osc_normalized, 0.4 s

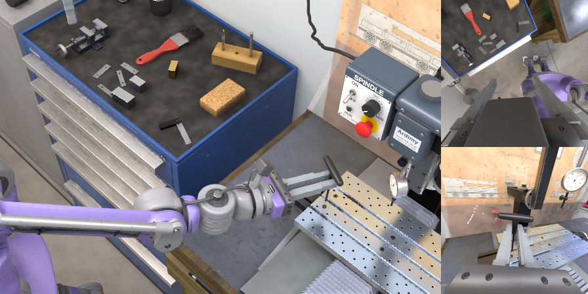R 599 -195 208, 99 4 -14, 4 -100 0, 10. L 226 289 377, 0 0 -100, 0 -100 0, 80. Camera 158 -798 1182, 22 60 -77, 94 -35 -1

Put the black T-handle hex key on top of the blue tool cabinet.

[-0.042, 0.095, 0.017, 0.000, 0.000, 0.000, 0.99, 0.000, 0.000, 0.000, 0.000, 0.000, 0.000, -1.00]
